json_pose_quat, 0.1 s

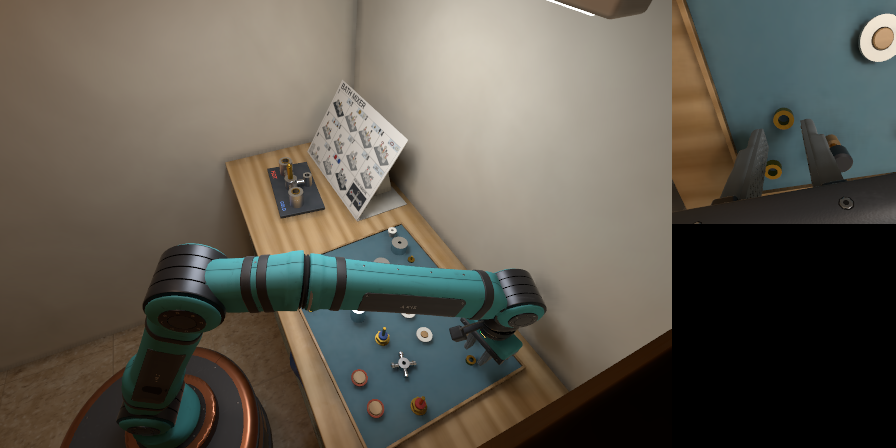R 673 -524 58, 0 0 -100, 23 97 0, 31. Camera 214 -563 825, 46 51 -73, 74 -67 0
{"arm": {"position": [0.673, -0.524, 0.058], "rotation": [0.001, -0.116, -0.993, -0.001], "gripper": 0.031}}

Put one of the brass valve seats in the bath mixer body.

{"arm": {"position": [0.673, -0.525, 0.039]}}
